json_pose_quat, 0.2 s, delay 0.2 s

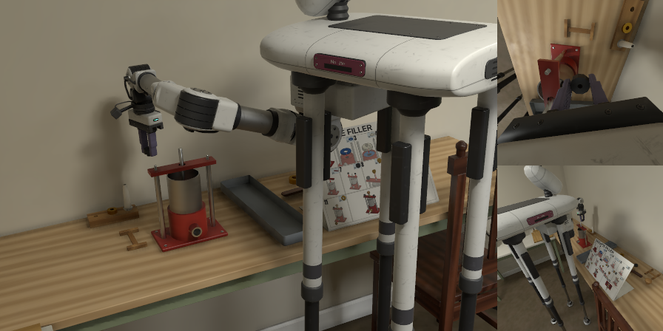R 674 261 276, 0 0 -100, 100 2 0, 33. Base. Camera -789 1124 894, 70 -60 -38, -66 -75 -5
{"arm": {"position": [0.674, 0.261, 0.276], "rotation": [0.000, 0.701, 0.713, 0.000], "gripper": 0.033}, "base": [0.000, 0.000, 0.000]}

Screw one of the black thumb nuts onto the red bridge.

{"arm": {"position": [0.643, 0.273, 0.297], "rotation": [-0.003, 0.473, 0.881, 0.001], "gripper": 0.022}}
